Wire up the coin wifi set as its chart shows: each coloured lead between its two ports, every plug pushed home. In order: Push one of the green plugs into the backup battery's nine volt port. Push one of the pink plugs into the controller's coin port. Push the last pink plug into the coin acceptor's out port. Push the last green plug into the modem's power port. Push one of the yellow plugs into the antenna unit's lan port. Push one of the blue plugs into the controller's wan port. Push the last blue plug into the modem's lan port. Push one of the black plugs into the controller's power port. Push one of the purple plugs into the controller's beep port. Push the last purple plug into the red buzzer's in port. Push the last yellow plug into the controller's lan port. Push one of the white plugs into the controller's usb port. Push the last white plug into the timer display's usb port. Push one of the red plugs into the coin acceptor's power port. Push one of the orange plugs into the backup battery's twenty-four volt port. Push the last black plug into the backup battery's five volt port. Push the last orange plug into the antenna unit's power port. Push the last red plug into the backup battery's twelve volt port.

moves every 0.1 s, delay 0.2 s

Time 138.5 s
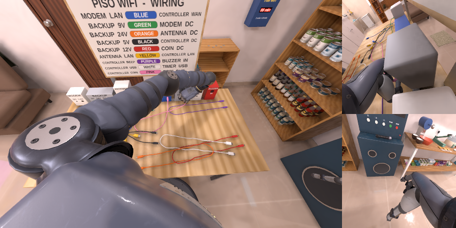C554 R646615255516594530588500452072t515488623i515606624m506543574r490540566l479539560e630550177 L529647385495598517596500529000t515464606i519444608m506455563r489457556l478458551e500570336 E533554

L499498485501500500500t502493496i500508495r500499499
L499496483503500501500t502494496i498507496
L499494479505500501500t502495497i497504498
L499493477505500502500
L500494479505499502500i501506497
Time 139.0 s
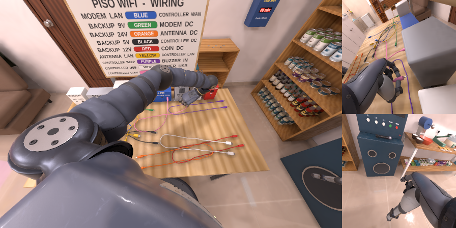C554 R646615255516594530588500452072t515488623i515606624m506543574r490540566l479539560e630550177 L529645375494598520596500529000t515465605i518444608m506455562r490457556l478458551e492566342 E533554

L500496484504499502500t502493496i501507496
L500498491502500501500t502494497i501506497
Lt502495497i501505497
hold
hold
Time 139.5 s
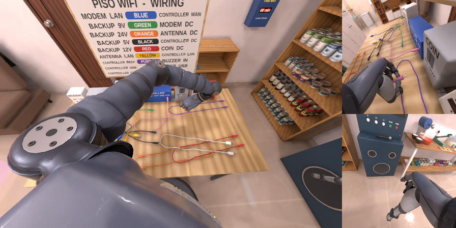C554 R646615255516594530588500452072t515488623i515606624m506543574r490540566l479539560e629550177 L528643368492596528596500529000t515465605i518444609m506455562r490457556l478458551e490564343 E533554

hold
hold
hold
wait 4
L502500498500503500500
L504500497500506500500
